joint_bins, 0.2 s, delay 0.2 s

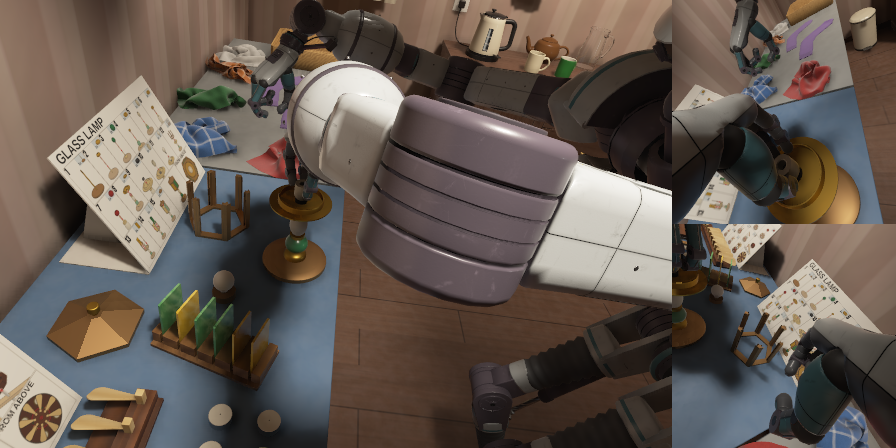R joints 82 62 -37 81 94 -76 -34, 774 -492 967, -4 4 -100, 71 70 0, 16, tips 24 33 134, 25 83 136, 9 54 93. L joints 135 19 -110 105 83 -38 30, 659 -190 970, 0 0 -100, -46 89 0, 34, tips 21 -31 153, 34 -85 155, 9 -85 154. Torso joints 407. Base. Camera 618 588 1481, -4 -79 -61, -99 -5 14

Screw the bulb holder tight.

127 128 128 128 129 129 127 34 128 128 128 128 128 128 128 128 128 115 122 144 134 98 77 192 71 128 128 128 128 128 128 128 128 128 129 128 128 128
